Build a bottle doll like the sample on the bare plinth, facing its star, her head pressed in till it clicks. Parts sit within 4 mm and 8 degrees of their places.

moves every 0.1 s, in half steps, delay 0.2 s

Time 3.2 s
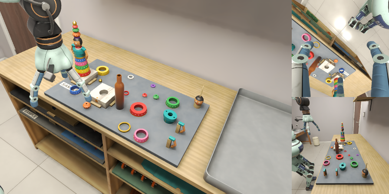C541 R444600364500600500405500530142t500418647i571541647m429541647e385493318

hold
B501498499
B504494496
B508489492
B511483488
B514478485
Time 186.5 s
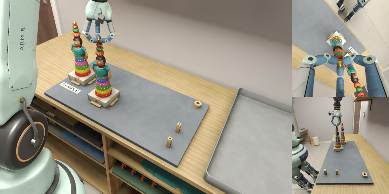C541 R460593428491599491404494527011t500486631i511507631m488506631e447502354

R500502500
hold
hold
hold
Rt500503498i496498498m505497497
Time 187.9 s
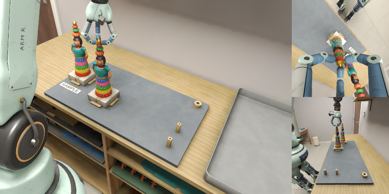C541 R460594428491599491404494527027t500478632i518511632m481511632e447502354

R500484500
R500460500
R500444500
R499438498
R499444498
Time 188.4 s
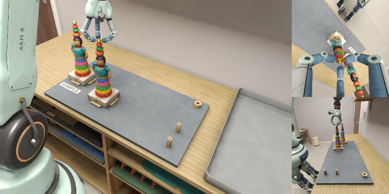C541 R460590428491599491404494527028t500478633i519511632m481511632e447501353

R500460500
R500476500
hold
hold
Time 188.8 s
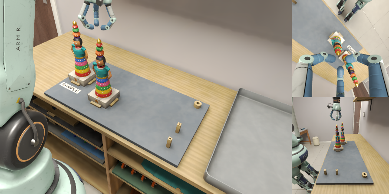C541 R460578428491599492404494527028t500478633i519511632m481511632e446500350

hold
hold
hold
hold
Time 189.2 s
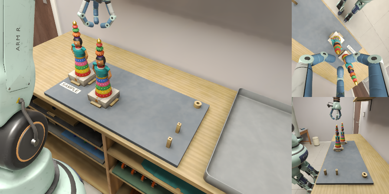C541 R460577427491599491404494527028t500478633i519511632m481511632e446500350

hold
hold
hold
hold
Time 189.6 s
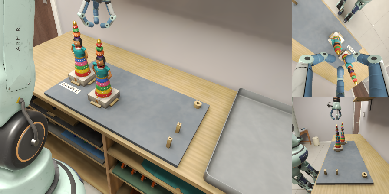C541 R460577428491599491404494527028t500478633i519511632m481511632e446500350

hold
hold
hold
hold
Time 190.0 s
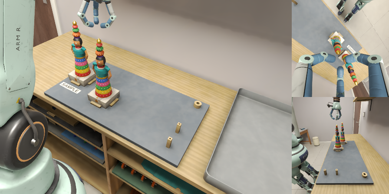C541 R460577428491599491404494527028t500478633i519511632m481511632e446500350

done
